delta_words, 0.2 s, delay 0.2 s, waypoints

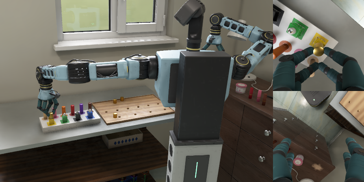R 459 431 1686, 0 100 0, -88 0 48, 112, tips 19 -66 131, 19 66 131, -19 66 131, -19 -66 131. L -443 678 1397, 0 100 0, -54 0 -84, 16, tips 18 17 131, 19 -16 131, -19 -5 128, -19 6 127. Base. Camera 1552, 1 36 93, 100 -3 0

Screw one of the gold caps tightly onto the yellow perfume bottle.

R right 0 tipaway 0r500500500 L right 18 down 2 away 8 cw 65 close 14t500485494i500525488m500512494r500488494 B500500500
